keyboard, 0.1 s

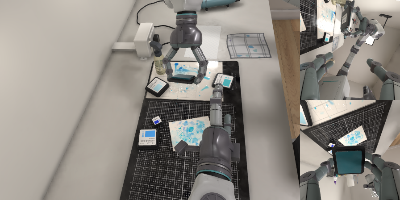R 24 478 427, -13 78 -61, 92 -15 -37, 71, tips 0 -46 146, 12 42 147, -12 42 147. L 95 414 269, 27 14 95, -15 -97 19, 82, tips 0 50 145, 12 -49 147, -12 -49 147. Camera 652, -13 80 59, 99 17 0

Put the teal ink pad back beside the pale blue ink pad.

R> a11 f10 w2 i4 l1 x15 L> r1 s8 k3 j1
